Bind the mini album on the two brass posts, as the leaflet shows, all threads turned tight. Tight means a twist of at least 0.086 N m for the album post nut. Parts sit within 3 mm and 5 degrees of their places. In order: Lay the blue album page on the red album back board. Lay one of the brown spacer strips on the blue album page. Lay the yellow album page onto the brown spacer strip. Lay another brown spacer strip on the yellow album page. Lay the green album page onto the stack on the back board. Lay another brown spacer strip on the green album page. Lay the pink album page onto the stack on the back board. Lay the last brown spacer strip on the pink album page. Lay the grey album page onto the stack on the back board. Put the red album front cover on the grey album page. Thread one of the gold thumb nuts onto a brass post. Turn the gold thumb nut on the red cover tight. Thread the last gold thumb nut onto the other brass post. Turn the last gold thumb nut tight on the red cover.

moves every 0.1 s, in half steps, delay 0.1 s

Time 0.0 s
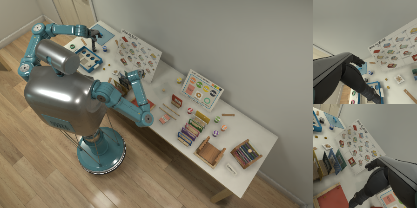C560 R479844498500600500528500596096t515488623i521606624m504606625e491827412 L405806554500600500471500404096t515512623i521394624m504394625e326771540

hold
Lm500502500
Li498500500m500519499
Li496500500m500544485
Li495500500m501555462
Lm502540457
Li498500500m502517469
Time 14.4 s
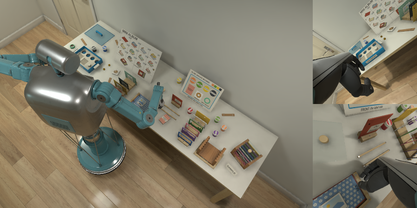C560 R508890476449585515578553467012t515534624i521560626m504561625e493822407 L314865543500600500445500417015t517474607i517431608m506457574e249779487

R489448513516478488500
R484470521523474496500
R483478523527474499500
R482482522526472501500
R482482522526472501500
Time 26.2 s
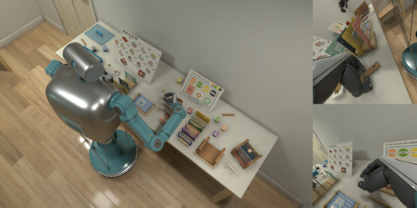C560 R527861472429557542551500586012t515534624i521560626m504560625e505830374 L411909537500600500403500522007t518469606i518438608m506457569e332838508

L500484500
L500474500m500500497
L500468500
L500464500
L500458500
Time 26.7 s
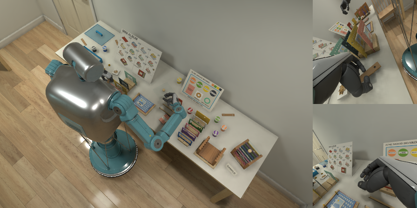C560 R527861472429557542551500586012t515534624i521560626m504560625e505830374 L411902537500600500403500522007t518469606i518438608m506457565e329836509

L500454500498502501500
L500448500
L500446500500502500500
L500444500500504500500
L502444499
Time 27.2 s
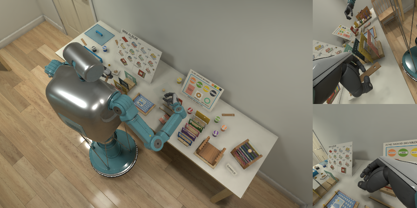C560 R527861472429557542551500586012t515534624i521560626m504560625e505830374 L411888537500600500403500524006t518469606i518438608m506457565e326832512

L507446496498504501500
L516454488498506501500
L530466480500508500500
L541482475497508499500
L545492470497508499500
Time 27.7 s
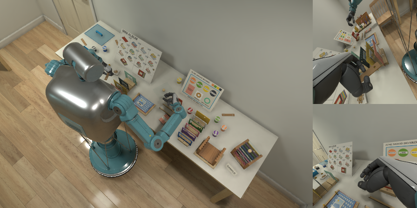C560 R526861472429557542551500586012t515534624i521560626m504560625e505830374 L417878533499600499405500530006t518469606i518438608m506457565e329831516

L545498470498508501500
L547500469500510500500
L547500469500510500500
L546500467498508501500
L547500469498508501500
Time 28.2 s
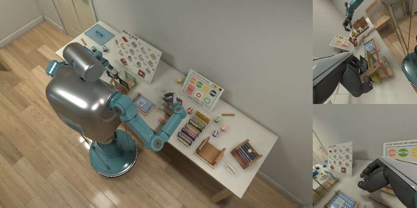C560 R527861472429557542551500586012t515534624i521560626m504560625e505830374 L429877525499600498407499537006t518469606i518438608m506457565e341835517

L547500469499508498500
L547500469500508500500
L547500469498510501500
L547500469498510501500
L547500469500508500500
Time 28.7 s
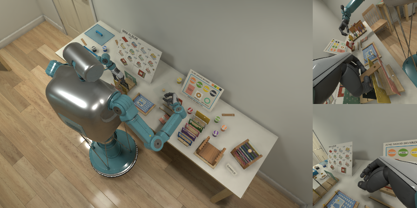C560 R527861472429557542551500586012t515534624i521560626m504560625e505830374 L441878516498600497411499545006t518469606i518438608m506457565e353838517

L547500469500508500500
L546498467497510499500t500499499i500505497m500499500
L545498470497510499500
L545500470500510500500
L547500469500510500500
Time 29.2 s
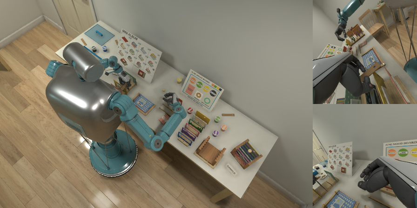C560 R527861472429557542551500586012t515534624i521560626m504560625e505830374 L454878508497600496415500553007t518469607i518439608m506456565e366839516

L546500467500510500500
L547500469498508501500
L547500469498508501500
L545504470500510500500
L543512471499510498500
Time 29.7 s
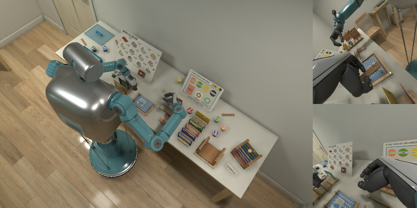C560 R527861472429557542551500586012t515534624i521560626m504560625e505830374 L466878500496600496420499560007t518469607i518439608m506456565e380837513

L536524475499508498500
L523538484500506500500
L511548491500504500500
L505554497
L502554499500502500500
